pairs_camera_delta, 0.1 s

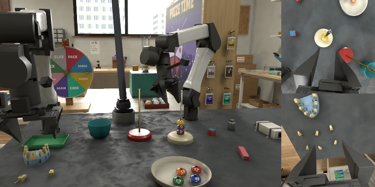R -245 100 544, 4 97 23, 98 -8 19, 75. L 115 24 823, 8 97 -23, -95 0 -32, 46. Camera 321, 0 -98 -20

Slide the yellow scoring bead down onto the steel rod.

R: position x=+0 y=+0 z=+0 | L: position x=-8 y=-18 z=+11 rotation rx=+0.1 ry=+4.4 rz=+0.8
